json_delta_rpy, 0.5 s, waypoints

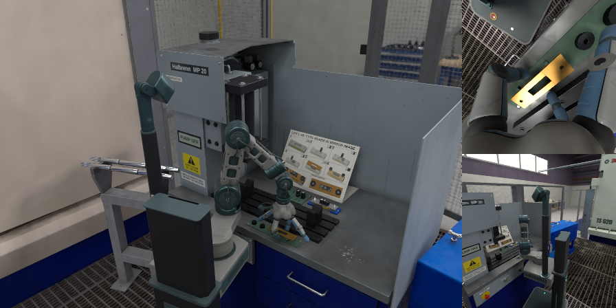R 341 -178 13, 0 0 -100, 97 -23 0, 55, tips 0 -37 157, 124 0 138, 0 37 157, -124 0 138. Base. Camera -967 -645 1034, 80 43 -42, 46 -89 -4

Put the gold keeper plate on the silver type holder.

{"arm": {"position": {"x": 0.3, "y": 0.3, "z": -0.3}, "grip": 0.18, "thumb": {"thumb_x": 0.0, "thumb_y": 13.6, "thumb_z": 0.8}, "index": {"index_x": 0.4, "index_y": 0.0, "index_z": -0.4}, "middle": {"middle_x": 0.0, "middle_y": -13.0, "middle_z": 0.2}, "ring": {"ring_x": 0.3, "ring_y": 0.0, "ring_z": 0.4}}}
